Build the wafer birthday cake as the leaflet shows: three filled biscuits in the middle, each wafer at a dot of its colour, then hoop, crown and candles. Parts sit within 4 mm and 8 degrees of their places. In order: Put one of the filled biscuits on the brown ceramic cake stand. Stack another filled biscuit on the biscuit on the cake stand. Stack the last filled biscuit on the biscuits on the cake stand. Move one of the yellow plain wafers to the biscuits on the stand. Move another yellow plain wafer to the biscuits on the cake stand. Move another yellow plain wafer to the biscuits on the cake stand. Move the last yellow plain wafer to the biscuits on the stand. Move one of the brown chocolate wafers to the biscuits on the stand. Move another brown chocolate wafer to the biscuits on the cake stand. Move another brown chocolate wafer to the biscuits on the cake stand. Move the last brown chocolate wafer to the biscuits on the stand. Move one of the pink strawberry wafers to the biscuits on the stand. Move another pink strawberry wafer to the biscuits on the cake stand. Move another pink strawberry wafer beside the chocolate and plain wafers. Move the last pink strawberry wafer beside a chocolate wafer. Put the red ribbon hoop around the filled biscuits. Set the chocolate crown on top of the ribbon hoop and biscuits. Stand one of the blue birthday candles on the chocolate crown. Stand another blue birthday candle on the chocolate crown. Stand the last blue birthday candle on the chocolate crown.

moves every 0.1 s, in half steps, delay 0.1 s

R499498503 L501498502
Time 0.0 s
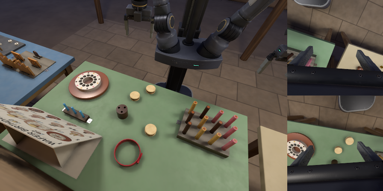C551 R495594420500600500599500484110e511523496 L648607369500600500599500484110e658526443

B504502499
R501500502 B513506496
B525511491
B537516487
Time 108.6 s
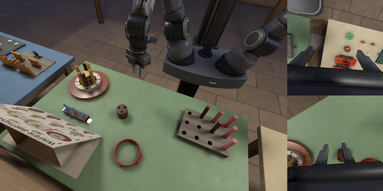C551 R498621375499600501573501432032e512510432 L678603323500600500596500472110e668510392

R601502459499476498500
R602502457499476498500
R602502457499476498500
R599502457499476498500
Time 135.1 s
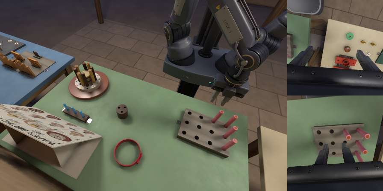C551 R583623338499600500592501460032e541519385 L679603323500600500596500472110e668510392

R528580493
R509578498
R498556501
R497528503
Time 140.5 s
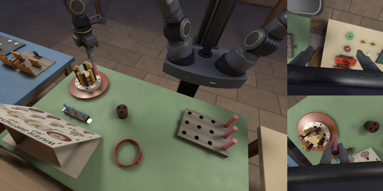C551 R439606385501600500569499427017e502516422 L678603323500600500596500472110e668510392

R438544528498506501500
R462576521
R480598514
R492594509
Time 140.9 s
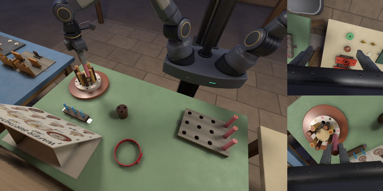C551 R427617390500600500566499425017e493523416 L678603323500600500596500472110e668510392

R498570507
R499540506
R501516504
R501502502
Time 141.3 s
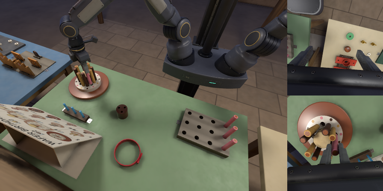C551 R426631391500600500566500425017e488528413 L678603323500600500596500472110e668510392

R501498502
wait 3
R504498502
hold
R503498500
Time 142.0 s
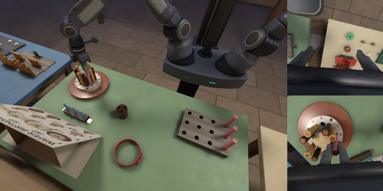C551 R426631391500600500566500425017e487528413 L678603323500600500596500472110e668510392

hold
hold
R501504502
R501508502
R501510502
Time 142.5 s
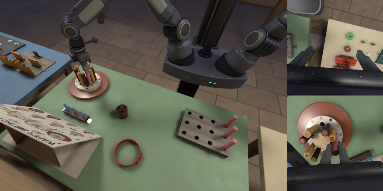C551 R426631391500600500566500425017e487529413 L678603323500600500596500472110e668510392

R501510502
R503516503
R503522503
R501524502
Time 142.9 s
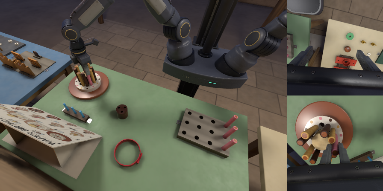C551 R426634391500600500566500425017e486530413 L678603323500600500596500472110e668510392

R501520502
R501510502
hold
hold
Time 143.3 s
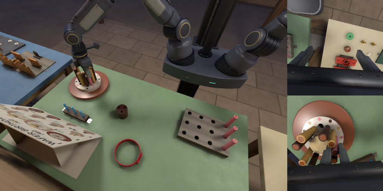C551 R426638391500600500566500425017e485532412 L678603323500600500596500472110e668510392

R500500500500500500515
hold
R501500502
hold
hold
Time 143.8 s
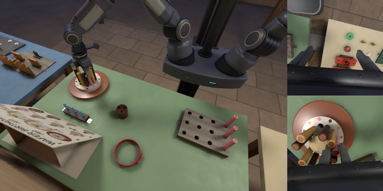C551 R426638391500600500566500425029e485532411 L678603323500600500596500472110e668510392

hold
R501486502
R501468502
R503442500
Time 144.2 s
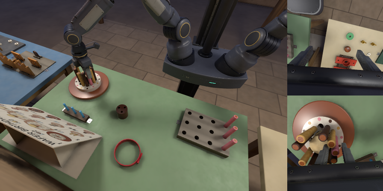C551 R426638391500600500566500425032e485531412 L678603323500600500596500472110e668510392

R509418498
R526416491
R552440478502498499500
R576468466502496499500
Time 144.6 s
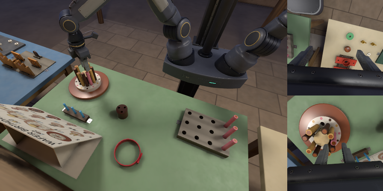C551 R428623390500600499566500425032e492524415 L678603323500600500596500472110e668510392

R595488458500494500500
R602498457500492500500
R604500456500492500500
R601500456500492500500
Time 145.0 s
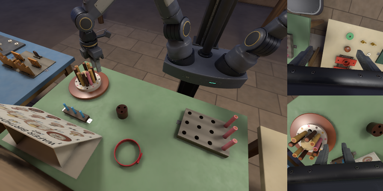C551 R447619382500600500569500428032e501517419 L678603323500600500596500472110e668510392

R605502455499492498500
R605502455499492498500
R604502456500492500500
R602500457500492500500
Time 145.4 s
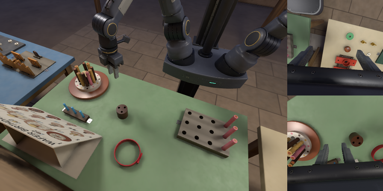C551 R469620372500600500573500432032e508513421 L678603323500600500596500472110e668510392

R604502456500492497500
R604502456500492497500
R599502457500492500500
R601500456500492500500
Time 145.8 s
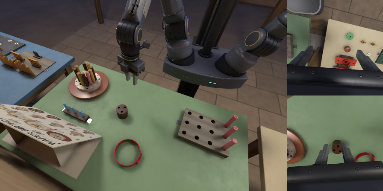C551 R491620362500600500577500436032e511512420 L678603323500600500596500472110e668510392

R604500456499490498500
R602502457499492498500
R599502457499492498500
R601502456499492498500
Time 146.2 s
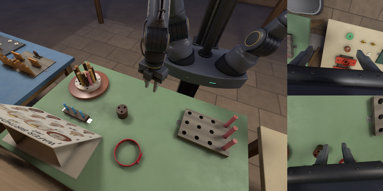C551 R513620353500600500581500441032e515512413 L678603323500600500596500472110e668510392

R604502456500492500500
R602502457500492500500
R601500456499492498500
R601500456499492498500
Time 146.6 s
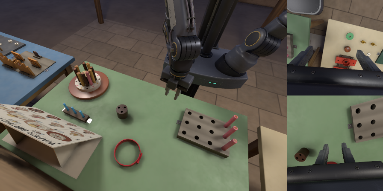C551 R535621343499600500584501446032e521513403 L679603323500600500596500472110e668510392

R601502456499492498500
R601502456500492500500
R601500456500492500500
R601500456499492498500
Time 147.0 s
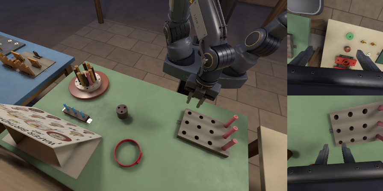C551 R557622334499600500587501451032e532516391 L679603323500600500596500472110e668510392

R602502457499492498500
R598502458499492498500
R601502456499492498500
R593508459499494498500
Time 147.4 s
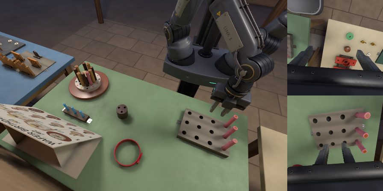C551 R579622324500600500590500456032e544522381 L679603323500600500596500472110e668510392

R589520463500496500500
R562544472e544548459
R536574484499498498500
R512580495
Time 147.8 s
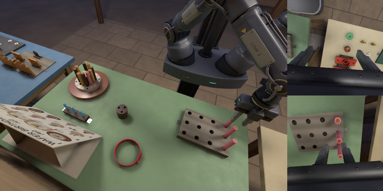C551 R597627316499600501591501459032e557531372 L679603323500600500596500472110e668510392

R501566502
R498540501
R498518501
R497502503
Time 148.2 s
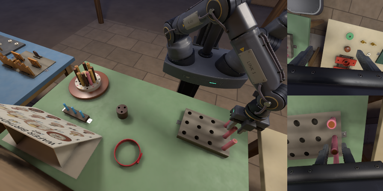C551 R599641315500600501592500460032e560538366 L679603323500600500596500472110e668510392

hold
hold
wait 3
R497498503
hold
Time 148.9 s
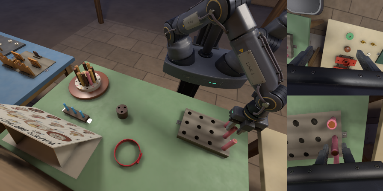C551 R599642315500600500592500460032e560538366 L679603323500600500596500472110e668510392

hold
hold
R500498503498500501483
hold
R500498503500500500500
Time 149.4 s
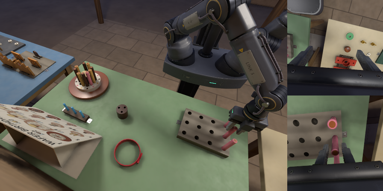C551 R599642315500600500592500460032e560538367 L679603323500600500596500472110e668510392

hold
hold
hold
hold
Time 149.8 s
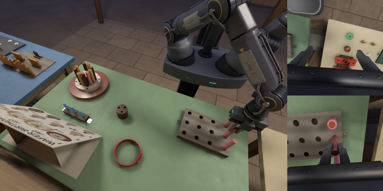C551 R599642315500600500592500460018e560538367 L679603323500600500596500472110e668510392

hold
R497488503
R497470503
R495450504
R491432508
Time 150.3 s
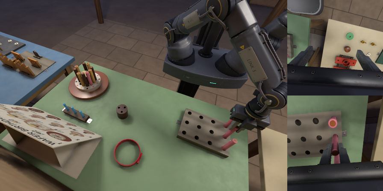C551 R599638315500600500592500460017e559537368 L679603322500600500596500472110e668510392

R471436519500500500497
R441456533
R416476543500502500500
R404482550500504500500
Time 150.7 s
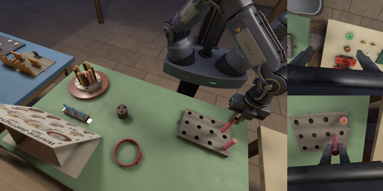C551 R590627320500600500592500460017e553528374 L679603323500600500596500472110e668510392

R401484553500506500500
R398484553500506500500
R401484553501508502500
R400484554501508502500
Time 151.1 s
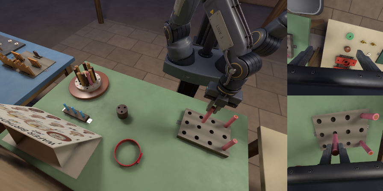C551 R569624330500600499590499456017e540519384 L679603323500600500596500472110e668510392

R401484553500506500500
R401484553500506500500
R401484553501508502500
R400484551501508502500
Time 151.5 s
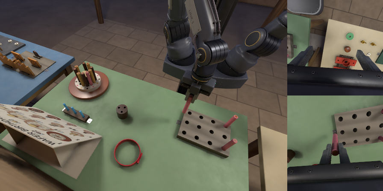C551 R548621341500600499587500451017e528514397 L679603323500600500596500472110e668510392

R398484553500506500500
R403484552500506500500
R401484553501508502500
R403486552501508502500
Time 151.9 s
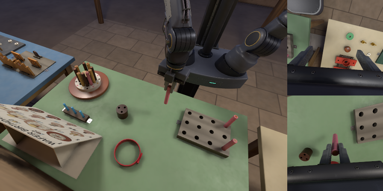C551 R527617351500600499585499447017e519511411 L679603323500600500596500472110e668510392

R401486553500506500500
R403484552500506500500
R401484553501508502500
R403484552501508502500
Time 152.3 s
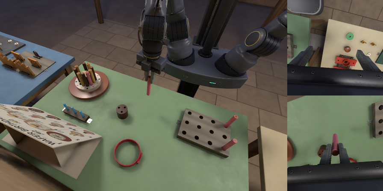C551 R506614362500600499582499442017e514510424 L678603323500600500596500472110e668510392

R403484552500506500500
R403484552500506500500
R401484553501508502500
R404484550501508502500
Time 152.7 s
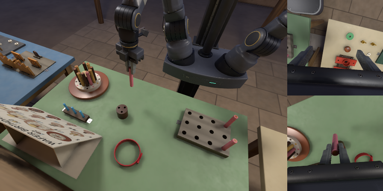C551 R484611372501600500579499438017e513510431 L678603323500600500596500472110e668510392

R404484550501506502500
R401484553500506500500
R401486553500508500500
R404486550500508503500
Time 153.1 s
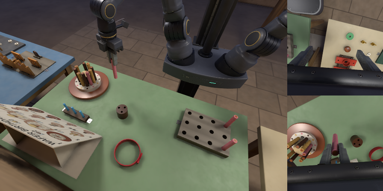C551 R463608383501600500576499434017e512510431 L678603323500600500596500472110e668510392

R404484550500506503500
R404484550500506500500
R403484552500508500500
R404486553501508502500
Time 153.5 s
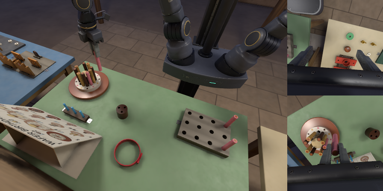C551 R442605393501600500572499431017e507513426 L678603323500600500596500472110e668510392

R402484555501508502500
R405484552500506500500
R412494547498506501500
R419508543
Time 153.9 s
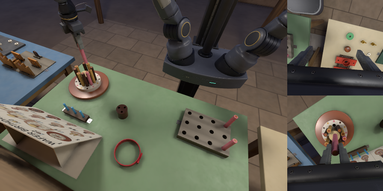C551 R421602404501600500568500427017e496520419 L678603323500600500596500472110e668510392

R440534531500504503500
R469566515501504502500
R491590502
R503600495
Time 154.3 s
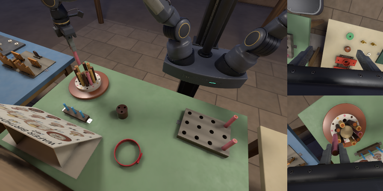C551 R410612409500600500566500425017e485529416 L678603323500600500596500472110e668510392

R507594496
R507566496
R506540498
hold
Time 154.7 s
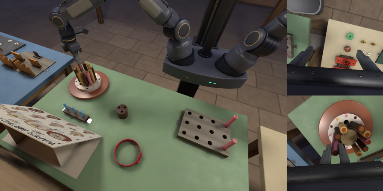C551 R411630407500600500566500425017e481535414 L678603323500600500596500472110e668510392

R503502500
hold
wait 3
R504498502
hold
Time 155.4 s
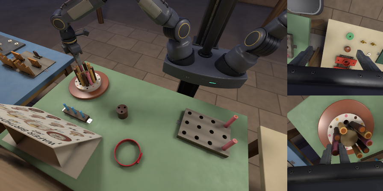C551 R411631407500600500566500425017e481536413 L678603323500600500596500472110e668510392

hold
hold
R501502502
R503506500
R503510500
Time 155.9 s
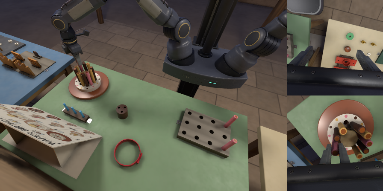C551 R412631407500600500566500425017e481535413 L678603323500600500596500472110e668510392

R501512502
R501518502
R503522503
R503522503
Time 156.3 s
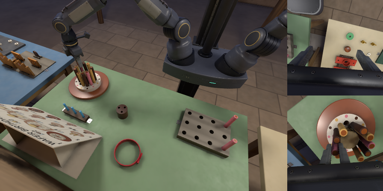C551 R412635407500600500566500425017e480537413 L678603323500600500596500472110e668510392

R501518502
R501512502
hold
hold
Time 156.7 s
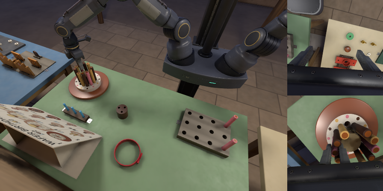C551 R412638407500600500566500425017e478539412 L678603323500600500596500472110e668510392

R501498502498500501515
hold
R501498502500500500500
hold
hold
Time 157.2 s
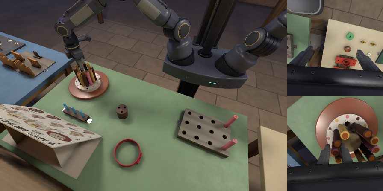C551 R412638407500600500566500425032e478538413 L678603323500600500596500472110e668510392

hold
R501494502
R503478500
R503456500
